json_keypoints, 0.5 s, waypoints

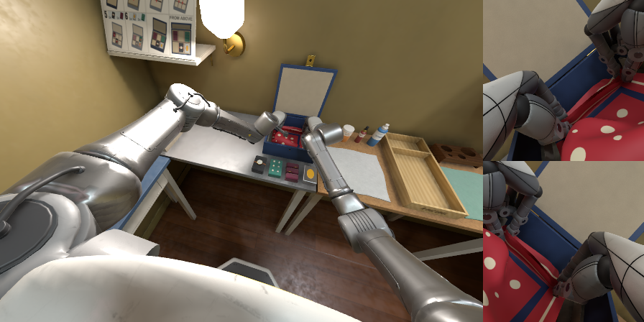R 840 -114 38, 38 10 -92, 89 23 39, 0, tips 17 41 135, 18 55 136, 7 49 67, -11 46 60. L 840 12 37, 37 -10 -92, -89 23 -39, 0, tips 17 -41 135, 18 -55 136, 7 -48 68, -11 -47 60. Base. Camera 131 21 603, 60 18 -78, 28 -96 0
{"right": {"points": [795.1, -125.4, 148.7, 831.3, -115.9, 34.2, 849.2, -111.3, 42.0], "thumb": [16.9, 41.4, 135.5], "index": [18.5, 55.1, 135.6], "middle": [7.2, 48.6, 67.4], "ring": [-10.8, 46.4, 60.0]}, "left": {"points": [795.2, 23.5, 148.2, 831.1, 14.1, 33.6, 849.0, 9.5, 41.3], "thumb": [16.8, -40.7, 135.2], "index": [18.2, -54.9, 135.5], "middle": [6.8, -48.3, 68.0], "ring": [-11.1, -47.1, 60.0]}, "base": [0.0, 0.0, 0.000]}

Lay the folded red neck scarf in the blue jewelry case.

{"right": {"points": [799.1, -126.0, 144.5, 835.7, -116.7, 30.2, 853.6, -112.1, 38.1], "thumb": [22.8, 84.0, 112.8], "index": [27.0, 16.6, 111.7], "middle": [7.2, 48.7, 67.3], "ring": [-10.8, 45.5, 60.6]}, "left": {"points": [796.7, 24.2, 146.0, 832.8, 14.7, 31.4, 851.2, 10.0, 39.5], "thumb": [22.8, -82.5, 113.3], "index": [26.9, -15.5, 111.6], "middle": [6.8, -48.3, 67.9], "ring": [-11.1, -47.2, 60.0]}, "base": [0.0, 0.1, 0.000]}
